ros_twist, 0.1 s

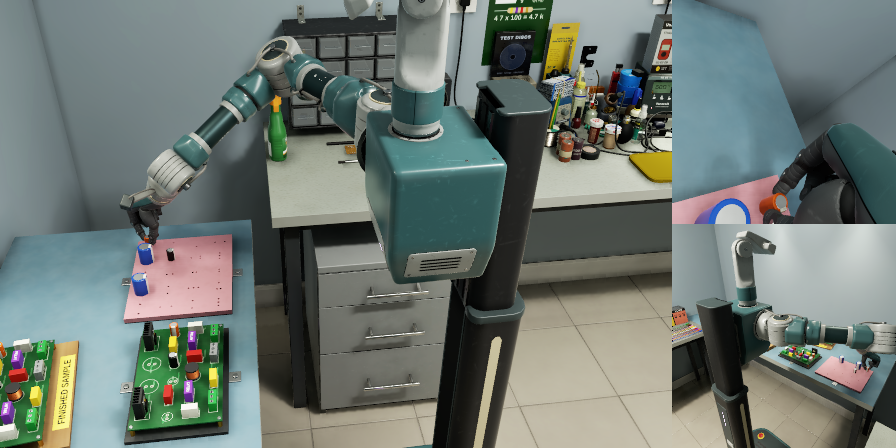R 538 -395 29, -1 -1 -100, 70 -71 0, 4, tips 15 33 124, 17 58 125, 6 44 72, -10 40 64, -21 39 58. Base. Camera 295 856 885, -12 -82 -56, -99 14 0

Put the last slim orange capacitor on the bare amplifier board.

twist: {linear: {x: -0.007, y: 0.026, z: 0.143}, angular: {x: 0.00, y: 0.01, z: -0.18}}
gripper: {position: 0.000}
thumb: {thumb_x: 0.000, thumb_y: 0.000, thumb_z: 0.000}
index: {index_x: -0.004, index_y: -0.018, index_z: 0.000}
middle: {middle_x: 0.000, middle_y: 0.000, middle_z: -0.011}
ring: {ring_x: 0.000, ring_y: 0.000, ring_z: -0.011}
little: {little_x: 0.000, little_y: 0.000, little_z: 0.000}
cmd_vel: {linear: {x: 0.000, y: 0.000}, angular: {z: 0.00}}
